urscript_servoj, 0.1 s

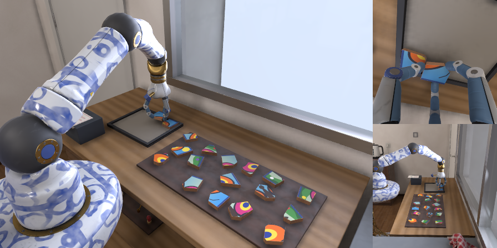R joints -12 58 20 66 -20 58 -44, 604 237 41, 0 1 -100, 20 98 1, 48, tips 0 -31 147, 29 16 147, -28 16 147. Torso joints 515. Base. Camera -54 -512 576, 64 58 -51, 67 -74 -2
servoj([-0.2178, 1.0205, 0.3575, 1.1562, -0.3472, 1.0206, -0.7763])
rq_move(169)
set_thumb([0.000, -0.031, 0.147])
set_index([0.029, 0.016, 0.147])
set_middle([-0.028, 0.016, 0.147])
set_torso([0.515])
set_base([0.000, 0.000, 0.0000])

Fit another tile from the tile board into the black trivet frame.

servoj([-0.2216, 1.0297, 0.3531, 1.1508, -0.3458, 1.0152, -0.7650])
rq_move(196)
set_thumb([0.000, -0.027, 0.145])
set_index([0.023, 0.014, 0.145])
set_middle([-0.023, 0.013, 0.145])
